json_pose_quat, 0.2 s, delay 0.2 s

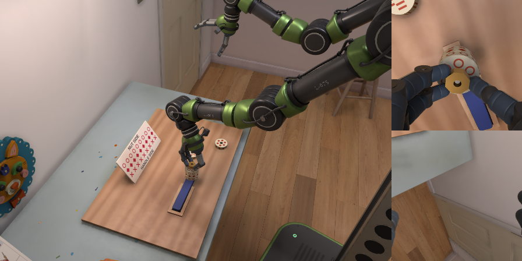R 769 -155 365, 65 6 -76, 75 8 65, 126, tips 0 -75 146, 12 74 147, -12 74 147. L 550 260 102, 1 0 -100, -98 20 -1, 18, tips 0 21 145, 12 -16 146, -12 -14 146. Base. Camera 56 984 1083, 41 -61 -68, -81 -58 3
{"right": {"position": [0.769, -0.155, 0.365], "rotation": [0.234, 0.629, 0.695, 0.258], "gripper": 0.126, "thumb": [0.000, -0.075, 0.146], "index": [0.012, 0.074, 0.147], "middle": [-0.012, 0.074, 0.147]}, "left": {"position": [0.550, 0.260, 0.102], "rotation": [0.002, -0.633, 0.774, -0.002], "gripper": 0.018, "thumb": [0.000, 0.021, 0.145], "index": [0.012, -0.016, 0.146], "middle": [-0.012, -0.014, 0.146]}, "base": [0.000, 0.000, 0.000]}

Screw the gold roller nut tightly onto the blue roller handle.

{"right": {"position": [0.768, -0.155, 0.366], "rotation": [0.235, 0.629, 0.695, 0.259]}, "left": {"rotation": [0.001, -0.140, 0.990, -0.001], "gripper": 0.004, "thumb": [0.000, 0.014, 0.143], "index": [0.012, -0.009, 0.144], "middle": [-0.012, -0.010, 0.144]}}
